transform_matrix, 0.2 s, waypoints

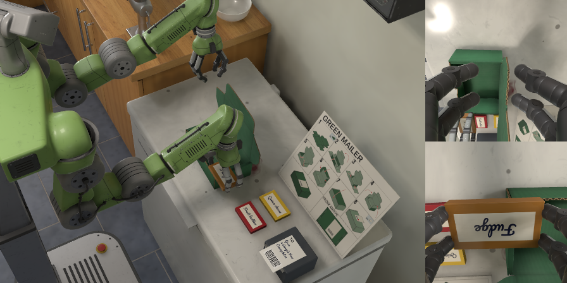R 517 -193 104, 0 -1 -100, 3 100 -1, 94, tips 19 -56 147, 18 54 147, -18 54 146, -18 -56 146. L 623 103 231, -1 -21 -98, 100 -4 0, 37, tips 19 27 147, 18 -26 147, -18 -26 146, -18 26 146. Base. Camera -55 -1093 1623, 31 53 -79, 88 -48 2
right matrix: -0.999 0.034 0.003 0.517 0.034 0.999 -0.007 -0.193 -0.003 -0.007 -1.000 0.104; gripper: 0.094; thumb: 0.019 -0.056 0.147; index: 0.018 0.054 0.147; middle: -0.018 0.054 0.146; ring: -0.018 -0.056 0.146
left matrix: 0.038 0.999 -0.008 0.623 0.978 -0.039 -0.206 0.103 -0.206 0.000 -0.978 0.231; gripper: 0.037; thumb: 0.019 0.027 0.147; index: 0.018 -0.026 0.147; middle: -0.018 -0.026 0.146; ring: -0.018 0.026 0.146
base: 0.000 0.000 0.000

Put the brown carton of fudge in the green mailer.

right matrix: -0.999 0.033 0.007 0.534 0.033 0.999 -0.001 -0.144 -0.007 0.000 -1.000 0.104; gripper: 0.079; thumb: 0.019 -0.042 0.148; index: 0.018 0.027 0.145; middle: -0.018 0.027 0.145; ring: -0.018 -0.024 0.145
left matrix: 0.038 0.999 -0.008 0.622 0.978 -0.039 -0.207 0.103 -0.207 0.000 -0.978 0.231; thumb: 0.019 0.026 0.146; index: 0.018 -0.027 0.147; middle: -0.018 -0.027 0.147
